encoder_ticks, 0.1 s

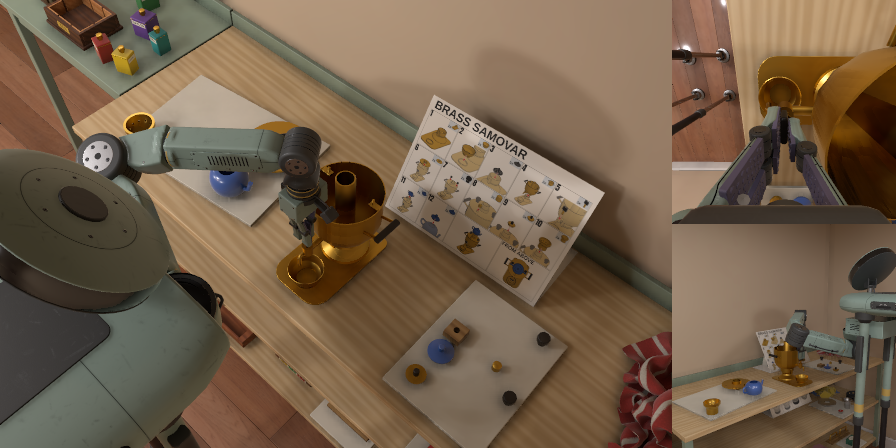R joints -77 105 70 128 65 96 35, 563 51 172, -1 0 -100, 100 -2 -1, 7. Torso joints 604. Base. Camera 30 -544 1311, 42 40 -81, 68 -73 -1
1176,3239,2843,3509,2791,3142,2449,7,604,0,0,2048

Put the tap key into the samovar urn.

1176,3235,2851,3514,2800,3137,2447,0,604,0,0,2048
